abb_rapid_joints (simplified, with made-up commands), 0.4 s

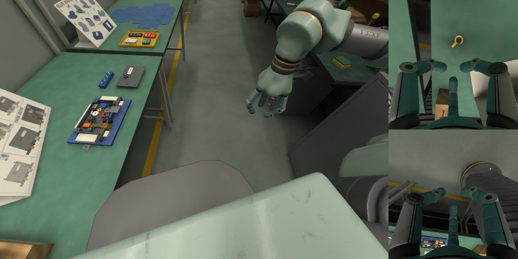R joints 105 71 -93 130 -119 118 56, 352 -329 169, 0 0 -100, -81 59 0, 35, tips 0 -26 147, 22 13 147, -22 13 147. L joints 89 92 -91 65 -123 108 -43, 291 733 91, -1 -1 -100, 95 32 -2, 28, tips 0 23 132, 19 -11 133, -19 -11 133. Torso joints 313. Base. Camera 92 -20 537, 55 -17 -82, -29 -96 0
T_ROB_R: MoveAbsJ [104.7,71.1,-92.6,130.0,-118.8,117.6,56.0], v10, fine, tool0;
T_ROB_R: g_MoveTo 35.0;
T_ROB_R: Set_thumb [0.0,-25.6,146.9];
T_ROB_R: Set_index [22.0,12.6,147.0];
T_ROB_R: Set_middle [-22.1,12.9,146.9];
T_ROB_L: MoveAbsJ [88.7,92.1,-90.6,65.3,-123.5,108.2,-43.0], v10, fine, tool0;
T_ROB_L: g_MoveTo 28.5;
T_ROB_L: Set_thumb [0.0,22.5,132.4];
T_ROB_L: Set_index [19.2,-11.1,132.8];
T_ROB_L: Set_middle [-19.2,-10.8,133.1];
Set_torso [313.0];
Set_base [0.0,0.0,0.0];

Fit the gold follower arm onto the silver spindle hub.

T_ROB_R: MoveAbsJ [104.7,71.2,-92.6,130.1,-118.8,117.6,56.0], v10, fine, tool0;
T_ROB_R: Set_thumb [0.0,-25.6,147.0];
T_ROB_R: Set_index [22.7,13.1,146.8];
T_ROB_R: Set_middle [-22.1,12.6,147.3];
T_ROB_L: MoveAbsJ [78.5,84.2,-96.1,47.6,-106.0,90.9,-46.4], v200, fine, tool0;
T_ROB_L: g_MoveTo 28.2;
T_ROB_L: Set_thumb [0.0,22.5,132.9];
T_ROB_L: Set_index [19.7,-11.2,132.1];
T_ROB_L: Set_middle [-19.1,-10.8,133.1];
Set_base [0.1,0.0,0.0];
